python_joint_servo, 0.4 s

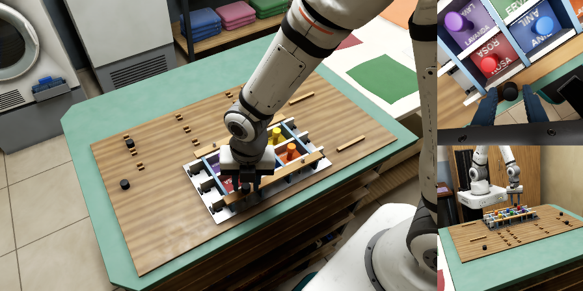R joints -14 20 137 0 23 56, 404 85 90, 1 0 -100, -67 -74 -1, 34. Torso joints 565. Base. Camera 119 373 719, 51 -39 -77, -65 -76 -5
arm.servo_j([-0.244, 0.349, 2.386, -0.003, 0.400, 0.984])
arm.gripper.move(0.034)
torso.move(0.565)
base.move(0.000, 0.000, 0.000)

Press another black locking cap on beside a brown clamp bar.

arm.servo_j([-0.261, 0.321, 2.341, -0.003, 0.473, 0.992])
